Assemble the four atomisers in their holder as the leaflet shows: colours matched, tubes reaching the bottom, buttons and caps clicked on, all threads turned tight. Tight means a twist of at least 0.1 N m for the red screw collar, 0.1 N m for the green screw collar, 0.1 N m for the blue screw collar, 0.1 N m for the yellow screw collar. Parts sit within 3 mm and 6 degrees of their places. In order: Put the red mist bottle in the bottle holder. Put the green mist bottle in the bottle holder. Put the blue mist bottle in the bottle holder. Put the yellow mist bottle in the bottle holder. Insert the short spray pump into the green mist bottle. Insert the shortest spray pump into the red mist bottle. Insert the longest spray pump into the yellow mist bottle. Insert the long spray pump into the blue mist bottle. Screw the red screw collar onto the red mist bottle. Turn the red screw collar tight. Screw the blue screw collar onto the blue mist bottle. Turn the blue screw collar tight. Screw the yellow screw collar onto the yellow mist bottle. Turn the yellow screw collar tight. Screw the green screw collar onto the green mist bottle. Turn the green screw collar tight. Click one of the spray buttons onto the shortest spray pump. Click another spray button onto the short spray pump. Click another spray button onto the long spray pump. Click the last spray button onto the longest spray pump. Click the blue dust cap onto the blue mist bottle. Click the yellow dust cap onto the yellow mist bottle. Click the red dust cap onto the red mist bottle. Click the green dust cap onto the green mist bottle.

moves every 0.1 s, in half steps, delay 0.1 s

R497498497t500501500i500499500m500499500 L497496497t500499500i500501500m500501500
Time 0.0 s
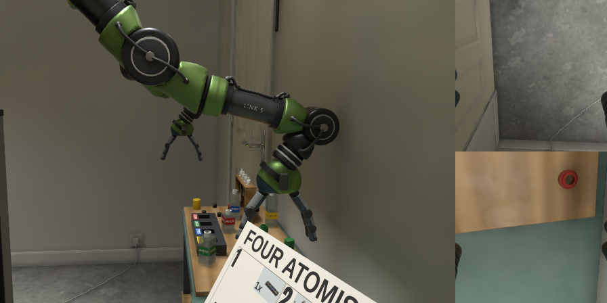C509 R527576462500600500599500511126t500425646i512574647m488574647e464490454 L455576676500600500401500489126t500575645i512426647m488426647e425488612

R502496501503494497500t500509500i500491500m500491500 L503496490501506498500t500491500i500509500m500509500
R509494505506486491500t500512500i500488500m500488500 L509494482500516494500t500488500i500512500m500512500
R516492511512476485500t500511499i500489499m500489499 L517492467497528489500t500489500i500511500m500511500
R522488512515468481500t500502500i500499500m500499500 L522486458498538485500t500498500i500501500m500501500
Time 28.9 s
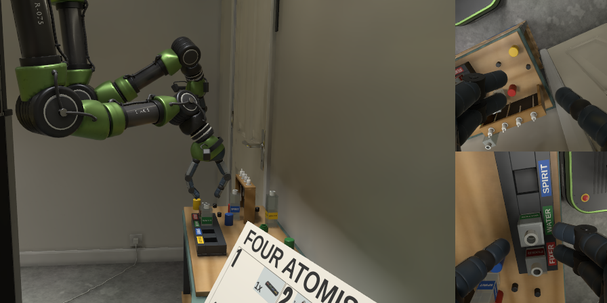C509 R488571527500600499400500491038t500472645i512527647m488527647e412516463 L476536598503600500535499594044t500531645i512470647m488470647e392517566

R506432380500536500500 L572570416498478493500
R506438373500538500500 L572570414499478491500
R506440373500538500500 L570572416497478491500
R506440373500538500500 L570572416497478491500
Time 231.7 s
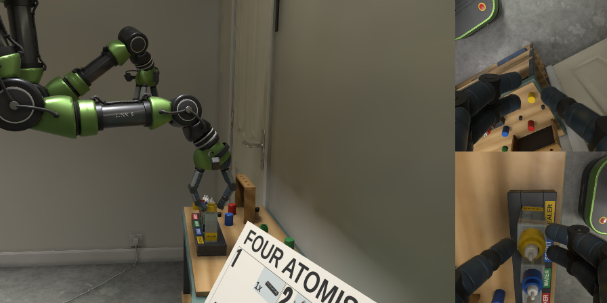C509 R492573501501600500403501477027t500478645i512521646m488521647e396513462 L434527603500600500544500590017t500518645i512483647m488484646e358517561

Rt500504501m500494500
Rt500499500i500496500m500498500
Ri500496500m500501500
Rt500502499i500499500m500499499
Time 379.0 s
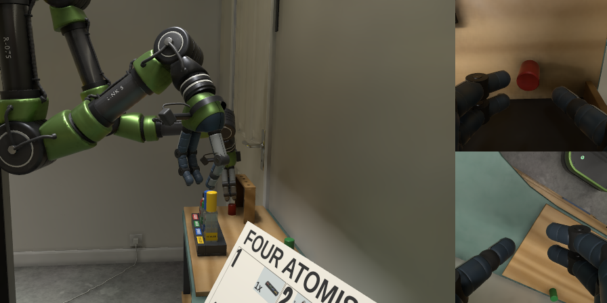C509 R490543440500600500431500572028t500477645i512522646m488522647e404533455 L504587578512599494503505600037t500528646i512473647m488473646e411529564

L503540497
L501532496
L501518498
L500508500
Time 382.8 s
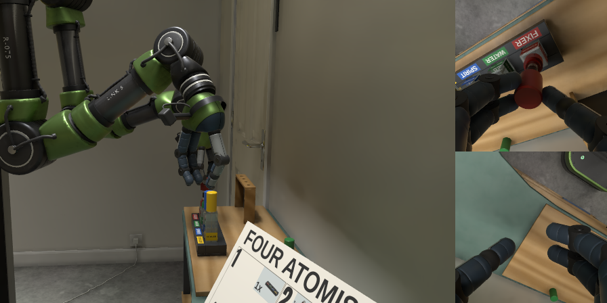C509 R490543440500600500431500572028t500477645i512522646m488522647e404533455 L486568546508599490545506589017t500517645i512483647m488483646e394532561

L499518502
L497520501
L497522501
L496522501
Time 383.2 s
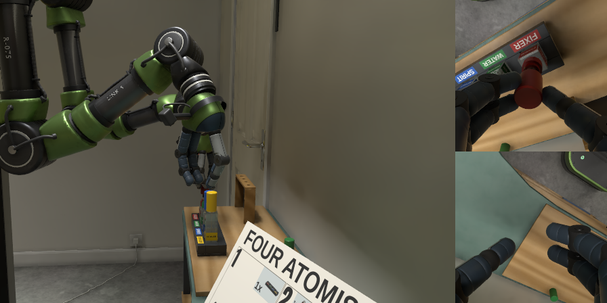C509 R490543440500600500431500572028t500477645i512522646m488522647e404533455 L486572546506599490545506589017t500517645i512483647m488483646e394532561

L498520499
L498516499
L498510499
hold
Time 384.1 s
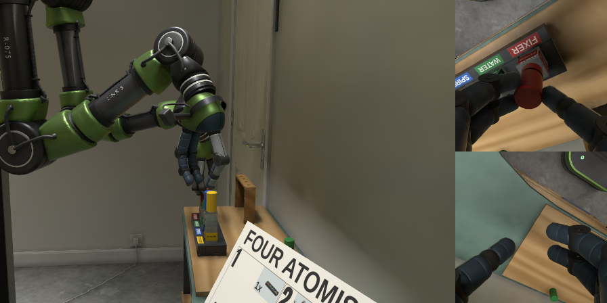C509 R490543440500600500431500572028t500477645i512522646m488522647e404533455 L486576546506599490545506589017t500517645i512483646m488483646e393532561

L497506501
L497510501m500508498
L497510501
L497510501
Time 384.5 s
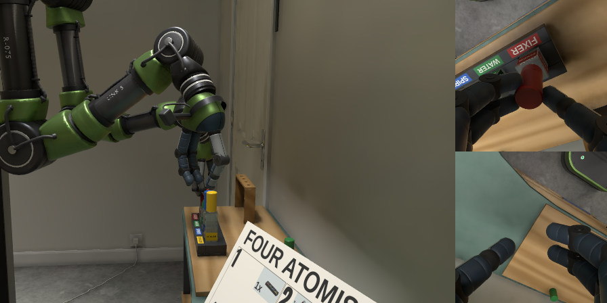C509 R490543440500600500431500572028t500477645i512522646m488522647e404533455 L486577546506599490545506589016t500517645i512484646m488483646e393532562

L497514501
hold
hold
hold
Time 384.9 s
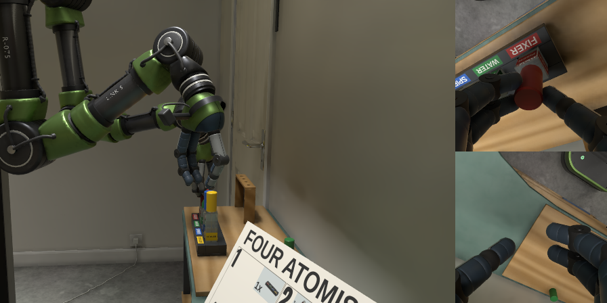C509 R490543440500600500431500572028t500477645i512522646m488522647e404533455 L486577546507599490545506589016t500517645i512484646m488484646e393532562

L499500502500500500500
hold
hold
hold
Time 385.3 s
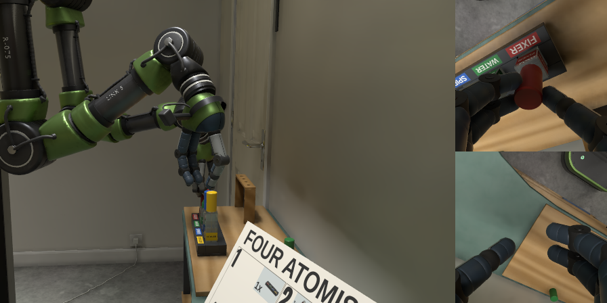C509 R490543440500600500431500572028t500477645i512522646m488522647e404533455 L486577546507599490545506589016t500517644i512484646m488483646e393532562

hold
L497498501
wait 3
Lt500493498i500506498m500506498
L498500499t500498499i500502499m500502499
Lt500501500i500499500m500499500
Lt500502500i500498500m500498500
Lt500503500i500497500m500497500
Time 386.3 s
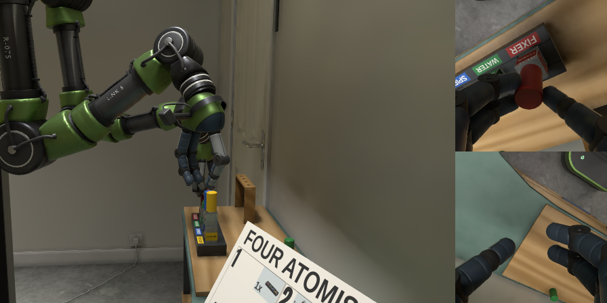C509 R490543440500600500431500572028t500477645i512522646m488522647e404533455 L486577546507599490545506589019t500518645i512482646m488482646e393532562

Lt500504500i500496500m500496500
Lt500507500i500493500m500493500
hold
hold
hold
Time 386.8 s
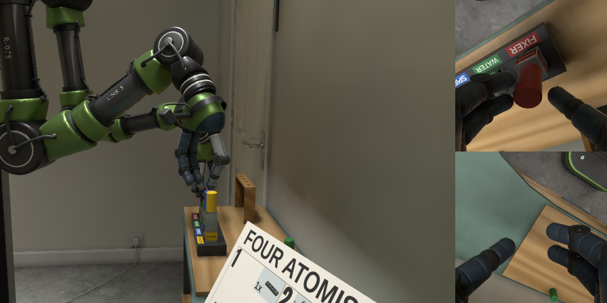C509 R490543440500600500431500572028t500477645i512522646m488522647e404533455 L486577546507599490545506589032t500525645i512476646m488476647e393532562

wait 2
R511508516501506498500t500495500i500505500m500505499 L495482503
R526518536501510498500m500505499 L491464508
R544530559503518497500m500504500 L486436523501500503500
R555540575503522497500 L480420542503500503500
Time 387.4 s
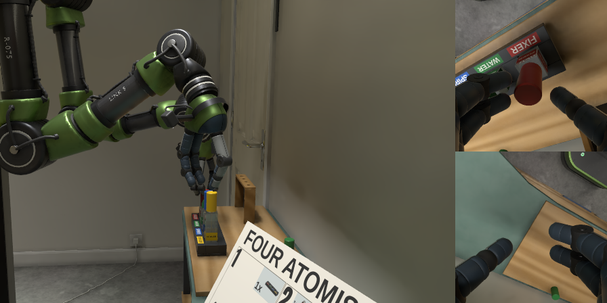C509 R492545442501600500433500574035t500473645i512525646m488525646e405533455 L486575547507599490545506589035t500526645i512474646m488474647e393532562

R568546588503528497500 L472420573505500504500
R574552596503530497500 L462434597505498504500
R576552601506530496500 L456444616505498504500
R578554603506530496500 L454450622507498504500
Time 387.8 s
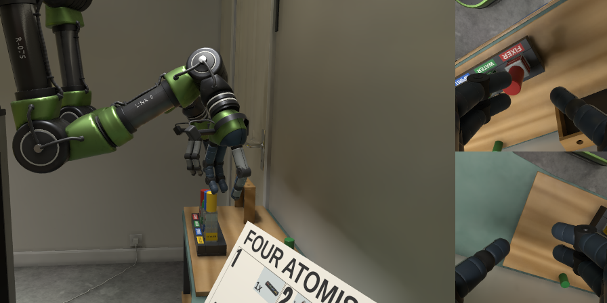C509 R503552456502600502445500583038t500472645i512527646m488527647e414532457 L482562557505600492545505589035t500526645i512474646m488474647e391532563

R578552601506530494500 L453452624507500504500
R578554601504532493500 L451454623507500504500
R577554599504532493500 L453454624508500502500
R576554601506532496500 L454452622508500502500
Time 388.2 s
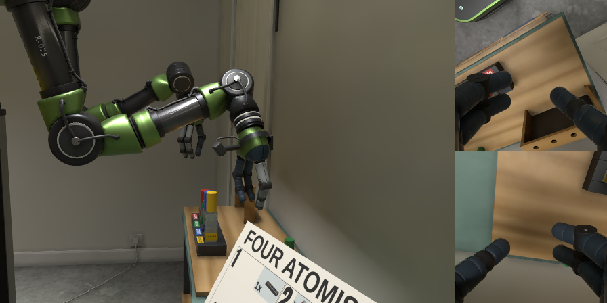C509 R517562474505600504461498592038t500472645i512527646m488527647e427529463 L474554578503600495544504590035t500526645i512474646m488474647e386533564

R577554599506530496500 L456456614508500502500
R575556598506530496500 L460460603507498504500
R568560588506528496500 L466466584
R558562574504526495500 L475474563
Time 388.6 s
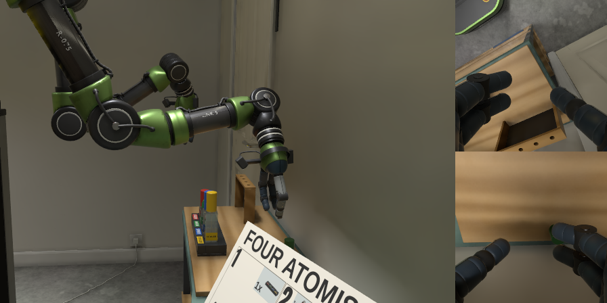C509 R531572491508600505479497598038t500472645i512527646m488527647e443521473 L466546599501600498544501590035t500526645i512474646m488474647e385533565

R538560550504520495500 L483484539504500501500
R522554530503514497500
R506536513503508497500 L495496503
R501516503
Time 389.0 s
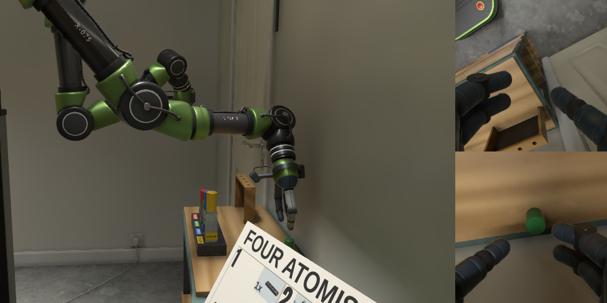C509 R539583502511599505492495600038t500472645i512527646m488527647e454513480 L463543607500600500543500590035t500526645i512474646m488474647e387533565

hold
R499500497
hold
hold
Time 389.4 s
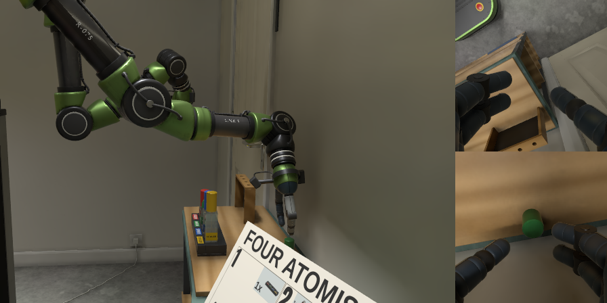C509 R540585503512599506493495600038t500472645i512527646m488527647e455512481 L463543607500600500543500590035t500526645i512474646m488474647e387533565

R498514499
R500528500500502500500
R500540500
R502542501
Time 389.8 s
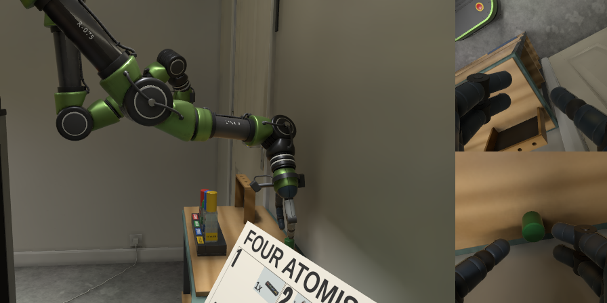C509 R540588503512599506494495600038t500472645i512527646m488527647e456511481 L463543607500600500543500590035t500526645i512474646m488474647e387533565

R502540501
R502532501500500500500
R500520500
hold
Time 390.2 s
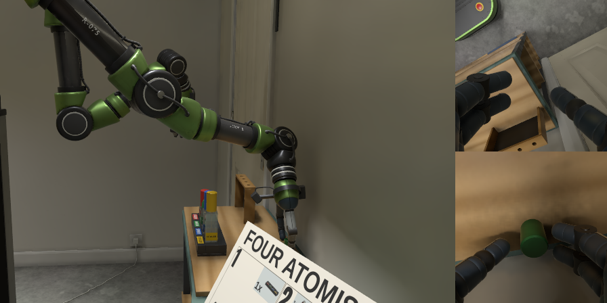C509 R541595503512599506494495600038t500472645i512527646m488527647e460507483 L463543607500600500544500590035t500526645i512474646m488474647e387533565

hold
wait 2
Rt500507500i500492500m500492500
Rt500501500i500499500m500499500
Rt500504499i500497499m500497499
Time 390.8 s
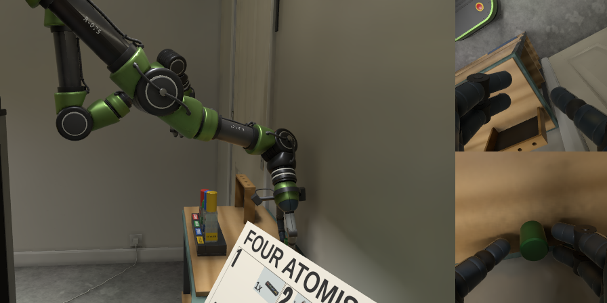C509 R541596503512599506494495600035t500473645i512525647m488526647e461506483 L463543607500600500543500590035t500526645i512474646m488474647e387533565

Rt500504500i500495500m500495500
Rt500504500i500496500m500496500
Rt500503501i500496501m500496501
Rt500503500i500496500m500495500
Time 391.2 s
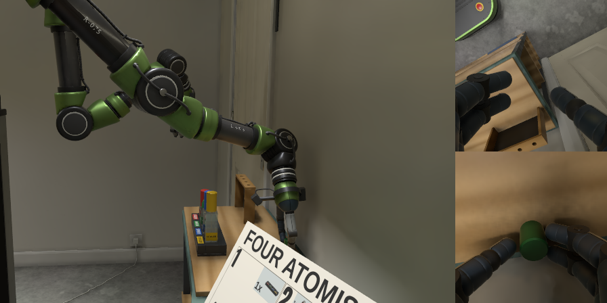C509 R541596503512599506494495600025t500478645i512520646m488521646e461506483 L463543607500600500544500590035t500526645i512474646m488474647e387533565

Rt500504500i500496500m500496500
Rt500503499m500498499
Rt500505498i500496498m500496498
Rt500507498i500495498m500495498
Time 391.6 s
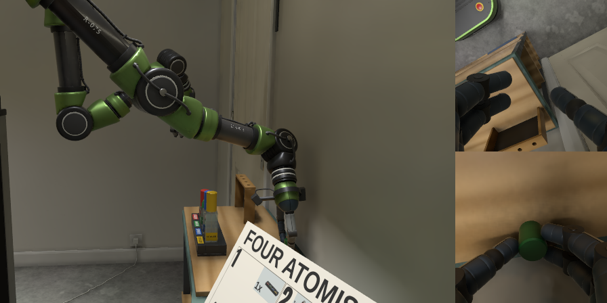C509 R541596503512599506494495600019t500481645i512517647m488517647e461506483 L463543607500600500543500590035t500526645i512474646m488474647e387533565

Rt500506498
R496486499500496500500i500495499m500495499
R490466499500492500500
R475446506500484500500
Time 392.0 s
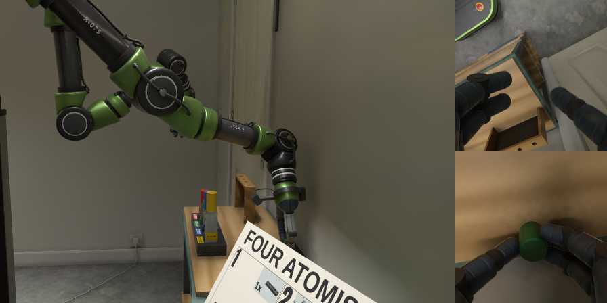C509 R541596503512599506494495600018t500482645i512517646m488517646e460506483 L463543607500600500543500590035t500526645i512474646m488474647e387533565

R453434516500476500500
R429430531500468500500
R409430542500464500500
R397432552500460500500
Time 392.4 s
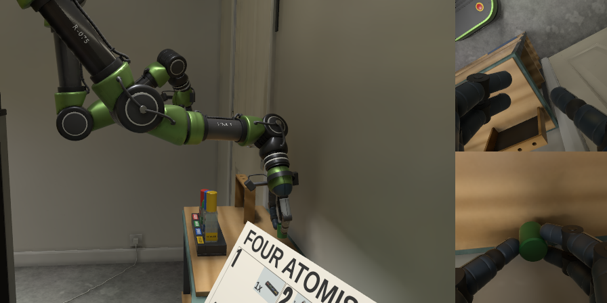C509 R536587505511599507484495599017t500482645i512517646m488517646e449516480 L463543607500600500543500590035t500526645i512474646m488474647e387533565

R393434556500458500500
R393436557499458502500
R393436556499458502500
R393436556499458502500
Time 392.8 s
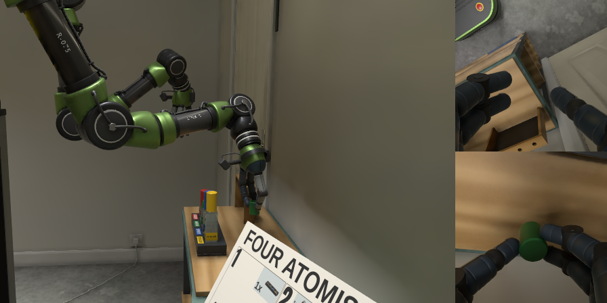C509 R519575514510599509461495592017t500482645i512517646m488517646e433525477 L463543607500600500543500590035t500526645i512474646m488474647e387533565

R393436556501458503500
R396444554502460501500
R403456550502462501500
R422482540500468500500
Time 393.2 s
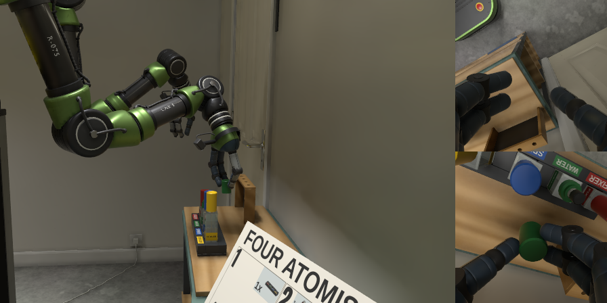C509 R501564524507599511440495580017t500482645i512517646m488517646e423528475 L463543607500600500544500590035t500526645i512474646m488474647e387533566

R450512526499476502500
R475528511499486502500
R491522503
hold
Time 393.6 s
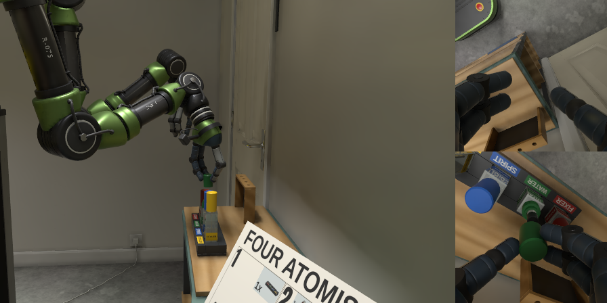C509 R489562530505599512426495568017t500482645i512517646m488517646e417530473 L463543607500600500544500590035t500526645i512474646m488474647e387533566

hold
hold
hold
R497502497
R495506496499500497500
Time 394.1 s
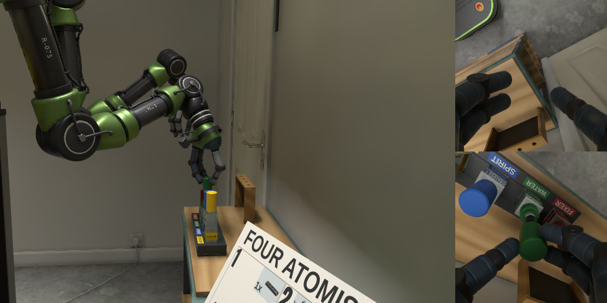C509 R488564531504599512425495566017t500482645i512517646m488517646e417530473 L463543607500600500544500590035t500526645i512474646m488474647e387533566

R495512496
R495514496
R497518497
R499520497
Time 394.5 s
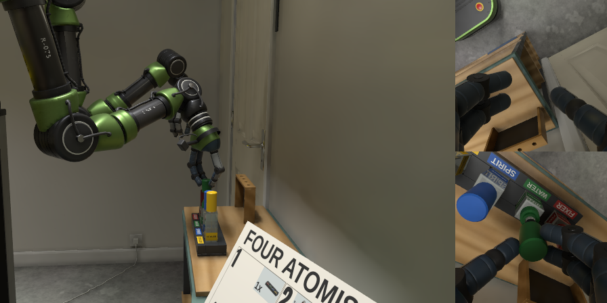C509 R488566530505599512425496566017t500482645i512517646m488517646e416530472 L463543607500600500543500590035t500526645i512474646m488474647e387533566

R498522499
R498522499
R498520499
R499516497
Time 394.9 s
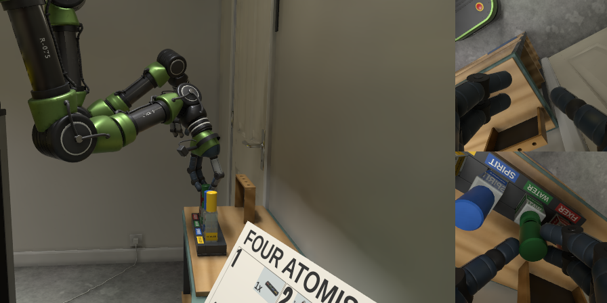C509 R488570530505599511425496566017t500482645i512517646m488517646e416530472 L463543607500600500544500590035t500526645i512474646m488474647e387533566

R499510497
hold
hold
hold
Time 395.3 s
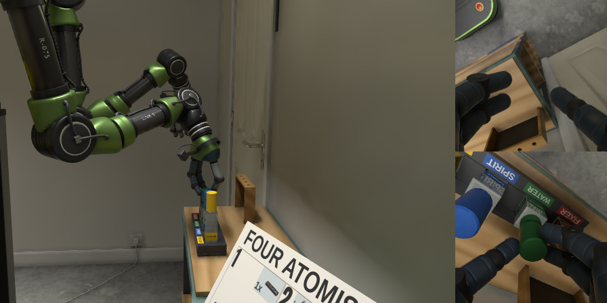C509 R488572530505599511425496566017t500482645i512517646m488517646e415530471 L463543607500600500543500590035t500526645i512474646m488474647e387533566

Rt500507498i500493497m500494498
Rt500509497i500491497m500492497
R498502499t500510497m500491497
R498506499t500508497i500493497m500493497
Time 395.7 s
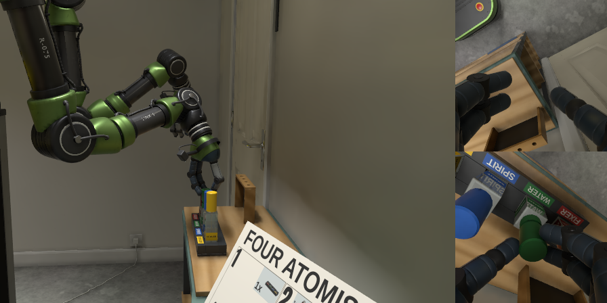C509 R488573530505599512425496566017t500482645i512516646m488516646e415530471 L463543607500600500544500590035t500526645i512474646m488474647e387533566

R498510499t500506498i500494498m500494498
R499510497
R499510497t500507498
R499512497t500509497i500493498m500493498
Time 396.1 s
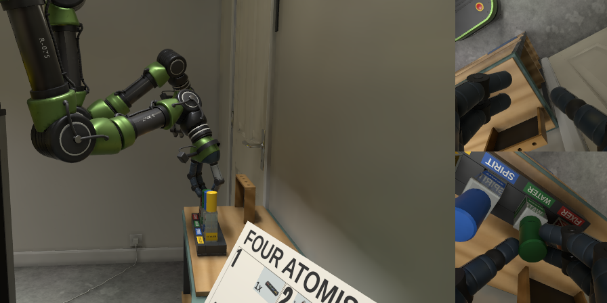C509 R488574531505599512425496566017t500482645i512516646m488516646e415530471 L463543607500600500544500590035t500526645i512474646m488474647e387533566

Rt500510497i500492498m500492498
Rt500511496i500491497m500491497
hold
Rt500511496
hold
Ri500490497m500490497
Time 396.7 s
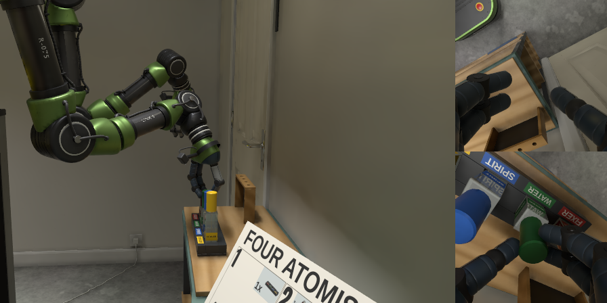C509 R488574531505599512425496566016t500483644i512515646m488516646e415530471 L463543607500600500544500590035t500526645i512474646m488474647e387533566

R498500499t500512496
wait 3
R498498499
hold
hold
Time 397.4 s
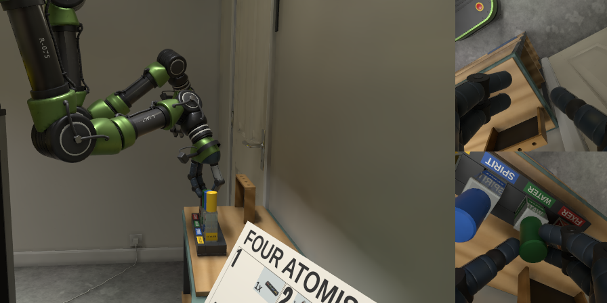C509 R488574531505599512425496566016t500483644i512515646m488516646e415530472 L463543607500600500544500590035t500526645i512474646m488474647e387533566

R499500497
hold
Rt500506498i500495498m500495498
Rt500500499i500499500m500499500
Rt500499500i500501500m500502500
Rt500498500i500503500m500503500
Rt500497500i500504500m500504500
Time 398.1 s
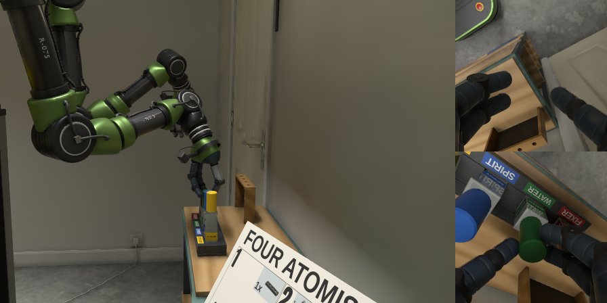C509 R488574531505599512425496566019t500481644i512517646m488518646e415530472 L463543607500600500543500590035t500526645i512474646m488474647e387533566

Rt500493500i500509500m500508500
Rt500493501
Rt500496501
hold
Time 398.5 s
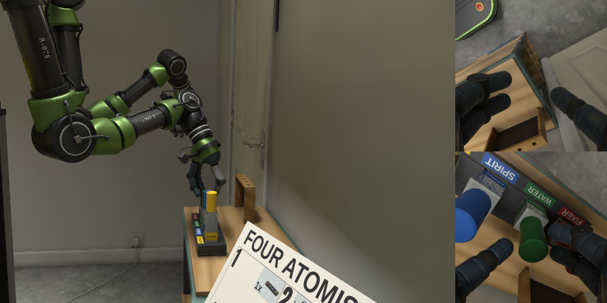C509 R488574531505599511425496566033t500474645i512525646m488525646e415530471 L463543607500600500544500590035t500526645i512474646m488474647e387533566

Rt500499500
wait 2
R497484497
R494466492
R493438483
R493420470497500501500
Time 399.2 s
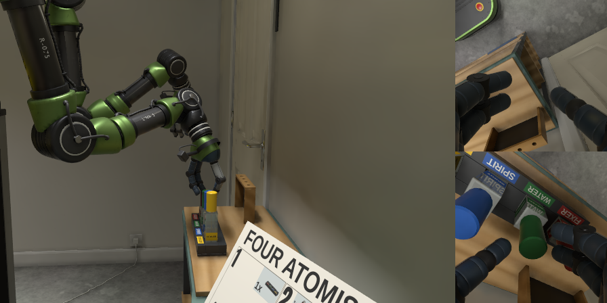C509 R488572530505599512425496566036t500473645i512526646m488526646e415530471 L463543607500600500544500590035t500526645i512474646m488474647e387533566

R495412446
R498418422497502503500
R500438397495504503500
R501458382495504503500
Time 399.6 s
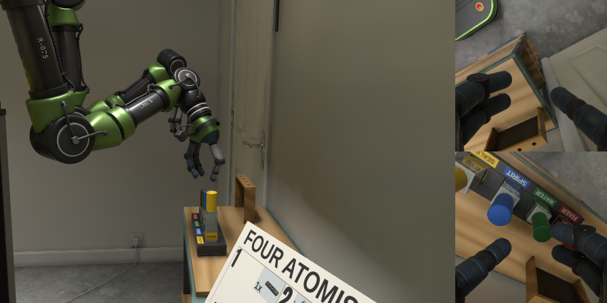C509 R487558522505599511425496567036t500473645i512526646m488526646e415531469 L463543607500600500544500590035t500526645i512474646m488474647e387533566

R501472374495502503500
R502478372495502503500
R502480372495502503500
R502482372493504502500
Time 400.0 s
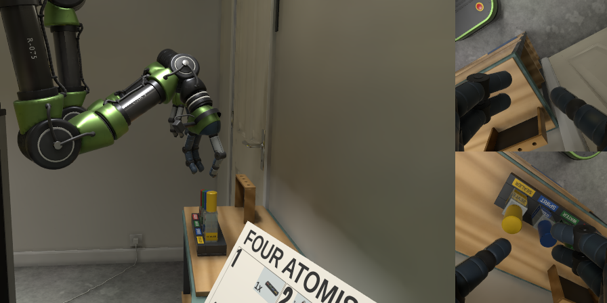C509 R488552504503600509427497568036t500473645i512526646m488526646e410532462 L463543607500600500544500590035t500526645i512474646m488474647e387533566

R504482373
R504482373494504500500
R502482372
R502482372493502502500
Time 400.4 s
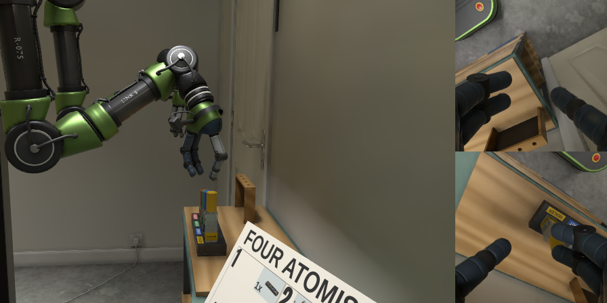C509 R489549480502600506428497569036t500473645i512526646m488526646e405533457 L463543607500600500544500590035t500526645i512474646m488474647e387533566

R502482372493502502500
R503482375493504502500
R503484383
R503486396496502501500
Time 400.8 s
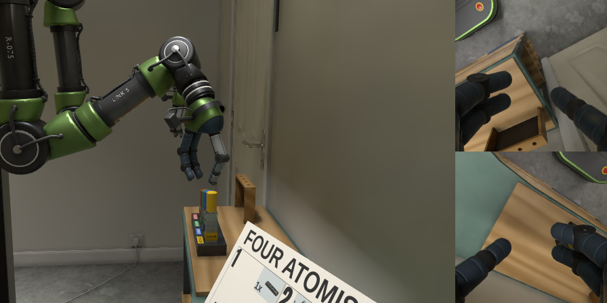C509 R490546458501600503429499570036t500473645i512526646m488526646e403533456 L463543607500600500544500590035t500526645i512474646m488474647e387533566

R502486417496502501500
R500488435
R500492462
R498496480
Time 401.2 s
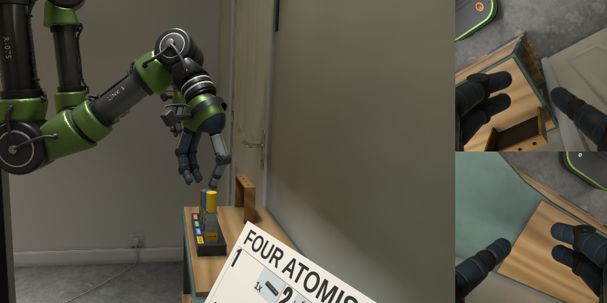C509 R490544442500600501430499571036t500473645i512526646m488526646e404533455 L463543607500600500543500590035t500526645i512474646m488474647e387533566

hold
hold
hold
hold
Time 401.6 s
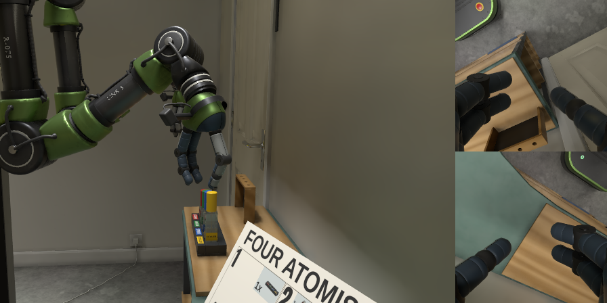C509 R490543439500600501430500571036t500473645i512526646m488526646e405533455 L463543607500600500544500590035t500526645i512474646m488474647e387533566

hold
hold
hold
hold
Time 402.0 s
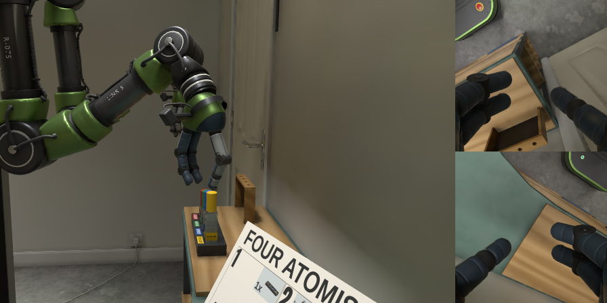C509 R490543439500600501430500571036t500473645i512526646m488526646e405533455 L463543607500600500544500590035t500526645i512474646m488474647e387533566

hold
hold
hold
hold
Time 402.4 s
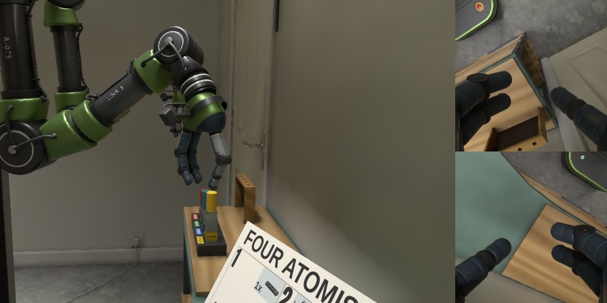C509 R490543439500600501430500571036t500473645i512526646m488526646e405533455 L463543607500600500544500590035t500526645i512474646m488474647e387533566

done
